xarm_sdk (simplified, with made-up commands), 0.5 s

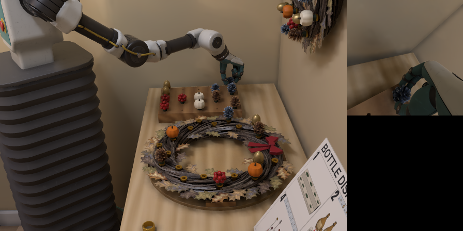R 675 -201 34, 0 0 -100, 100 0 0, 29, tips 15 25 124, 24 69 126, 6 69 125, -10 41 66, -21 39 59. Base. Camera -326 -1401 721, 45 75 -47, 84 -54 -6
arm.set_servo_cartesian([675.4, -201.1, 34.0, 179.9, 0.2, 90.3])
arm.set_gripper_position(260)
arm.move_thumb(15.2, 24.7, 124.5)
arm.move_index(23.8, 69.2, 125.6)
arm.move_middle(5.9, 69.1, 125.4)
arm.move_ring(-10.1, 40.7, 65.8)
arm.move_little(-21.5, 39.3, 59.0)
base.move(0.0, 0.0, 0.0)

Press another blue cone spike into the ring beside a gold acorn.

arm.set_servo_cartesian([674.1, -203.4, 103.6, 179.9, 0.1, 88.2])
arm.set_gripper_position(110)
arm.move_thumb(16.2, 43.2, 119.5)
arm.move_index(22.6, 59.4, 123.4)
arm.move_middle(5.9, 60.1, 122.4)
arm.move_ring(-10.0, 40.4, 60.5)
arm.move_little(-20.0, 40.4, 54.3)
base.move(-0.1, 0.0, 0.0)
